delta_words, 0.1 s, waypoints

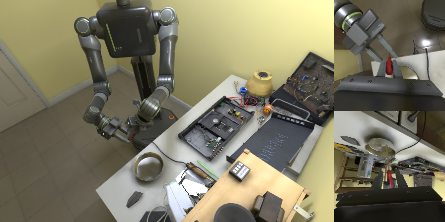R -246 693 502, 79 51 -34, 28 19 94, 35. L -226 669 501, -55 84 -1, 76 51 40, 16. Camera 846, -6 72 69, 100 9 0

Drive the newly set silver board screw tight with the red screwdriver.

R right 1 away 1 tipaway 0 L left 1 up 1 tipright 1 close 15
